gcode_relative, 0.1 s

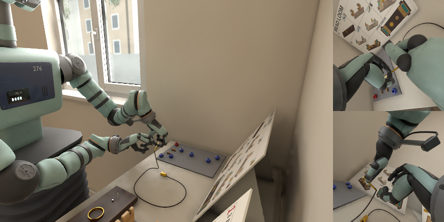R 447 135 922, 78 33 -53, 60 -15 78, 10, tips 14 24 91, 15 56 92, 5 36 63. L 456 185 905, -16 16 -97, -99 -1 16, 0, tips 14 -33 90, 16 -44 91, 5 -36 55. Base. Camera 658 -462 1242, -24 93 -27, 97 24 0

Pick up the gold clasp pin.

T1 G91 G1 X0.0 Y0.0 Z0.0 A0.0 B0.0 C0.0 S10.3
T2 G91 G1 X-0.2 Y-0.8 Z0.4 A0.1 B0.0 C0.2 S0.0
T2 M100 (middle) 0.0 -0.5 -1.0
